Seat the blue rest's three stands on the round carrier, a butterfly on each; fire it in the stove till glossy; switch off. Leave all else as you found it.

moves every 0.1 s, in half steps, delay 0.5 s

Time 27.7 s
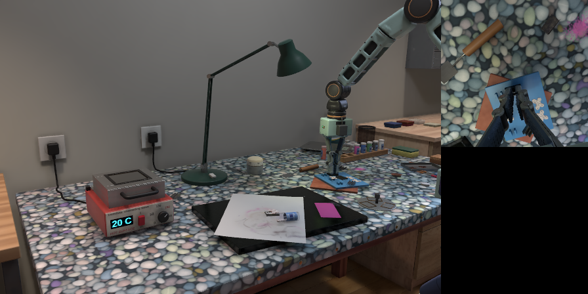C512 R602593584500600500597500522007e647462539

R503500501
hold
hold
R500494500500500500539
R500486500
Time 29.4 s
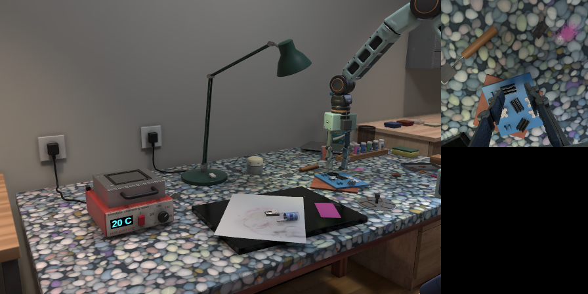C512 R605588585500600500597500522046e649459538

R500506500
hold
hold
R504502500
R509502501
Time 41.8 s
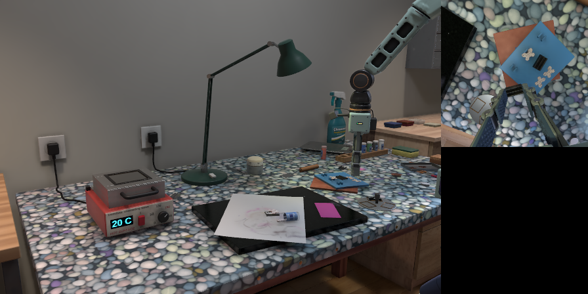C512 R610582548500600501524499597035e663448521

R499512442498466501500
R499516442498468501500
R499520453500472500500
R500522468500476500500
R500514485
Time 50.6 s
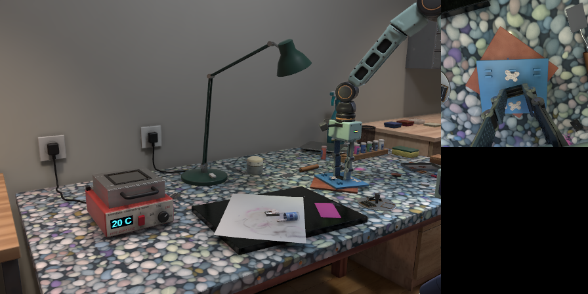C512 R606593573500600500452500588036e656458542

R511500479499516498500
hold
hold
R500512500500494500500
R501522497500488500500
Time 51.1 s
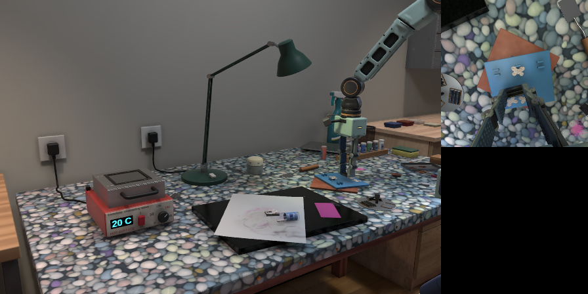C512 R610589566500600500471499596036e659453534

R501522497500490500500
R500512500
R502506499
R504502500
R508500503
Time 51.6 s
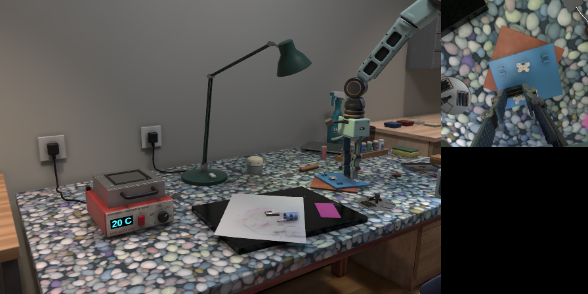C512 R611591564501600500473500596036e658454535

R510500505
R512500504
R514500503
R510500503
hold
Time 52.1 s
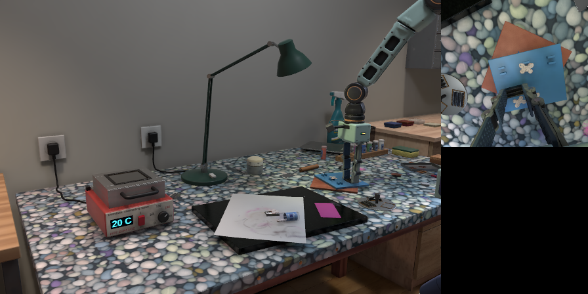C512 R612593564501600500470500595036e658455536

hold
R505500502
R510500503
R510500503
R507500502
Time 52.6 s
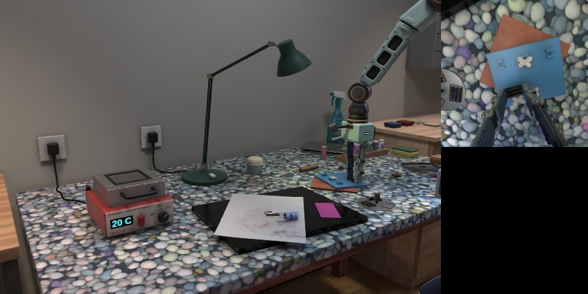C512 R614593565500600500470500595036e659454536

hold
R501500502
hold
hold
R497492499500496500500
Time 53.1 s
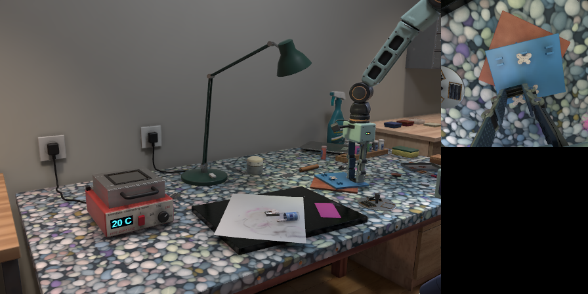C512 R616593566500600500470500595036e660454536

R493486498500490500500
R489484500500480500500
R488486503500472500500
R489490504498468501500
R487492510499468503500
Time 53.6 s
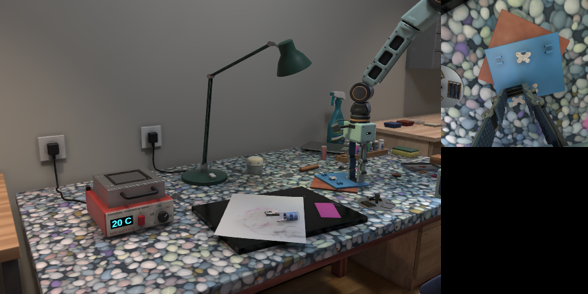C512 R616593566501600500469500595036e660454536

R487496511501470502500
R487498511500470500500
R487500511500468500500
R490502513500470500500
R494500507500482500500
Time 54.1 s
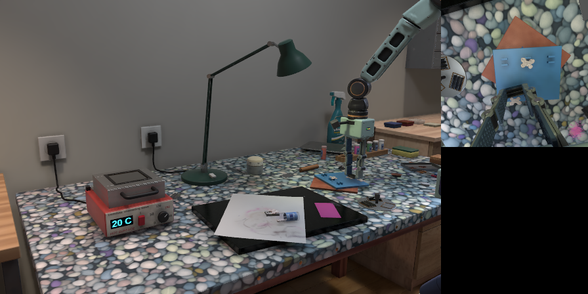C512 R613590567500600500449500586036e662453537

hold
R500500500
hold
R500502500
R500512500
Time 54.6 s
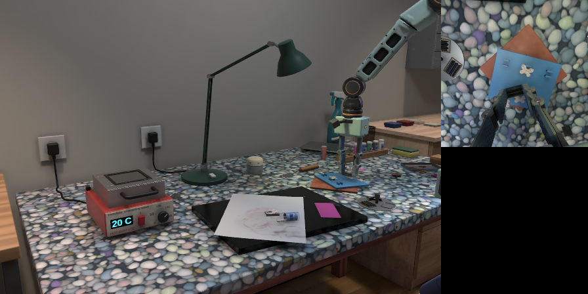C512 R610589570500600500427500568036e662455540

R500520500500498500500
R500520500
R500514500
hold
R503502503
R505500507
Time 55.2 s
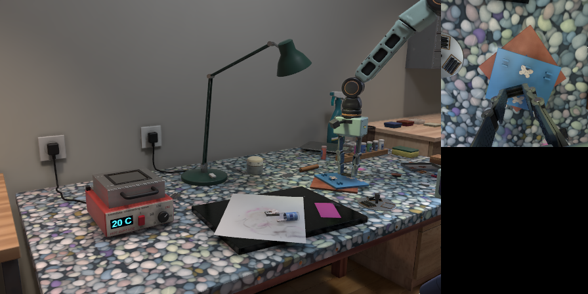C512 R610591570500600500426500567036e661456542

R507500508
R511500511
R514500514
R512500515
R509500512
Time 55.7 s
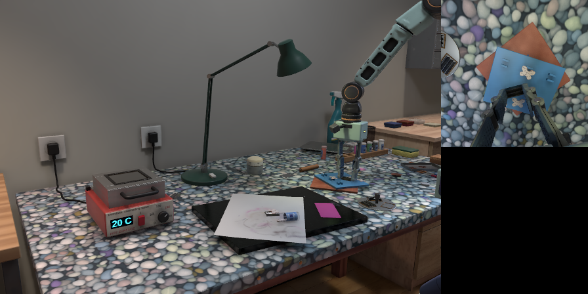C512 R611593570500600500426500567036e660457543

R505500507
hold
hold
R503500503
R507500506
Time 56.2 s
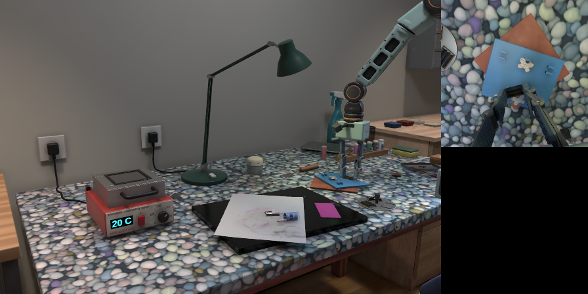C512 R614593573500600500426500567036e662457544

R507500508
R504500505
R501500504
hold
hold
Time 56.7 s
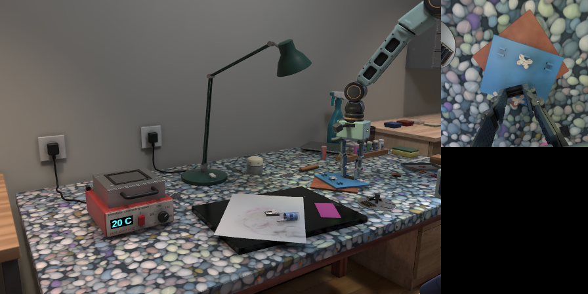C512 R615593575500600500426500567036e662457544

hold
R495486493500502500500
R490470487500508500500
R490462476500520500500
R492464469500530500500
R495470461500536500500
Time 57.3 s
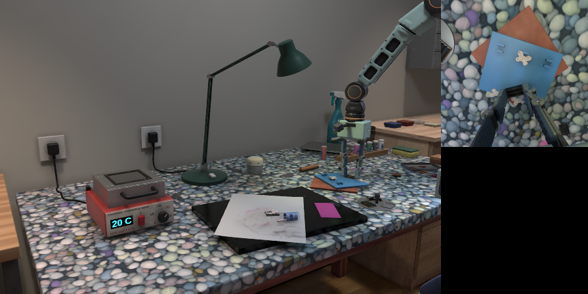C512 R615593576500600500426500567036e663457544

R500476457500538500500
R504484451500538500500
R508490450499536498500
R508494450499536498500
R510496449500536500500
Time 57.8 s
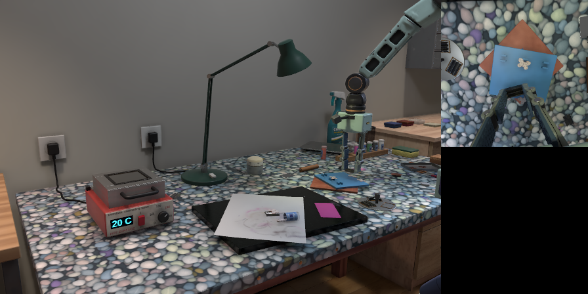C512 R613584567500600500444500583036e665452535

R512498448500536500500
R513500450497536499500
R511500451497536499500
R511500451500536500500
R512500448500536500500
